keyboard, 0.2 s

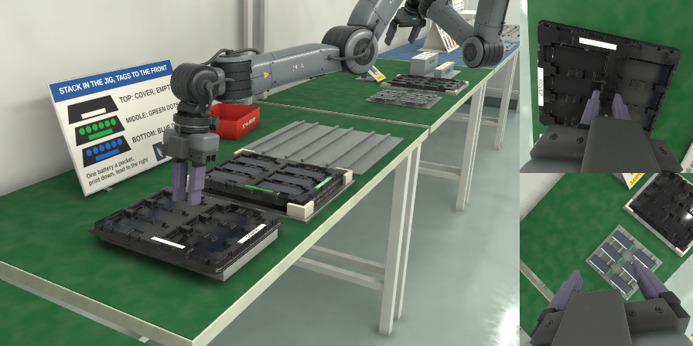R 523 254 2070, -16 88 44, 93 -2 37, 94. L -133 401 931, -9 98 -15, -86 0 51, 26. Base. Camera 481, 0 36 93, 100 -1 0

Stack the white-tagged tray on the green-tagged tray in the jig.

L> s3
